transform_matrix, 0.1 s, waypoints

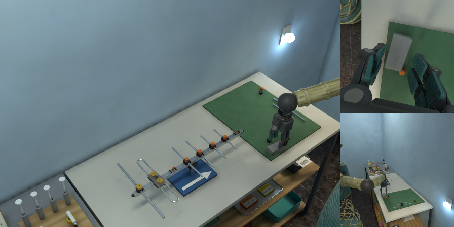R 557 -354 881, 0 0 -100, 95 -30 0, 53. Base. Camera 51 966 2231, 50 -55 -67, -74 -67 0
matrix: 0.304 0.953 0.001 0.557 0.953 -0.304 -0.003 -0.354 -0.003 0.002 -1.000 0.881; gripper: 0.053
base: 0.000 0.000 0.000

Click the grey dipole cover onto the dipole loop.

matrix: 0.313 0.950 0.003 0.557 0.950 -0.313 -0.002 -0.354 -0.001 0.003 -1.000 0.861
